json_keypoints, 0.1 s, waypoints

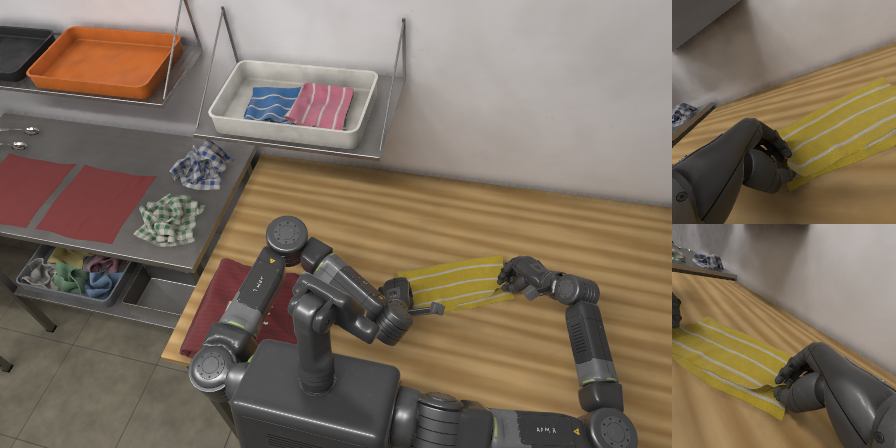R 539 -328 29, 2 43 -90, 85 46 24, 2, tips 15 38 125, 21 55 126, 4 56 125, -12 54 121, -28 57 109. L 440 -101 28, 30 -16 -94, -90 -37 -22, 12, tips 15 -33 124, 21 -60 125, 4 -61 125, -13 -60 122, -28 -62 109. Base. Camera -302 -249 1293, 58 24 -78, 27 -96 -10
{"right": {"points": [537.1, -379.6, 137.1, 529.8, -332.8, 26.3, 548.8, -322.5, 31.7], "thumb": [14.8, 38.3, 124.5], "index": [20.9, 55.3, 125.8], "middle": [3.8, 55.8, 125.3], "ring": [-12.3, 54.3, 121.5], "little": [-27.6, 57.2, 109.3]}, "left": {"points": [404.5, -82.3, 141.3, 425.5, -107.2, 24.7, 454.7, -95.1, 31.9], "thumb": [15.0, -33.3, 124.3], "index": [20.9, -60.4, 125.3], "middle": [3.8, -60.8, 125.1], "ring": [-12.8, -60.4, 121.8], "little": [-27.7, -62.3, 109.1]}, "base": [0.0, 0.0, 0.000]}

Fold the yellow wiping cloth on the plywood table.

{"right": {"points": [533.7, -383.0, 136.6, 522.5, -337.8, 25.1, 547.6, -324.3, 31.9], "thumb": [15.3, 33.5, 124.0], "index": [21.0, 60.4, 125.6], "middle": [4.3, 59.8, 125.3], "ring": [-12.3, 60.6, 121.4], "little": [-27.6, 62.5, 109.3]}, "left": {"points": [399.8, -84.6, 141.9, 416.5, -111.4, 24.4, 452.8, -96.5, 33.0], "thumb": [15.0, -29.0, 124.3], "index": [20.7, -63.7, 125.6], "middle": [3.8, -63.7, 125.4], "ring": [-12.8, -64.4, 121.9], "little": [-27.7, -66.7, 109.1]}, "base": [0.1, 0.1, 0.000]}
